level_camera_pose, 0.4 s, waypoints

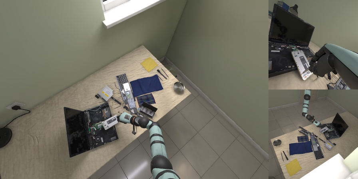R -118 916 94, -43 90 -4, -82 -37 43, 0, tips 15 39 124, 21 53 125, 5 53 125, -12 43 55, -28 40 51. Base. Camera 1777, 0 93 38, 100 0 0
R470729274457590496418463543000t500500500i500500500m500500500r500500500l500500500 B500500500

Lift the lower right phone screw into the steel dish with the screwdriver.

R470729272459591498409459500000t503517493i499487494m500494497r500499501
